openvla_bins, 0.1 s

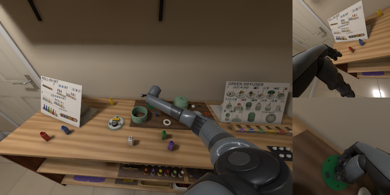R 51 48 881, 1 79 61, 9 -61 79, 25, tips 17 25 124, 25 66 125, 6 67 125, -13 40 67. L -548 207 255, -1 79 61, 43 56 -71, 96, tips 17 13 122, 29 -106 123, 6 -107 125, -18 -107 121. Base. Head -25 38. Camera 612, 0 -79 -62

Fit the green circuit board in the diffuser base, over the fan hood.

128 128 128 128 128 128 19 129 133 126 128 126 127 128 126 127 128 128 127 128 128 128 128 128 128 255 128 128 128 128 128 128 128 128 128 128 128 128 128 128 128 128 128
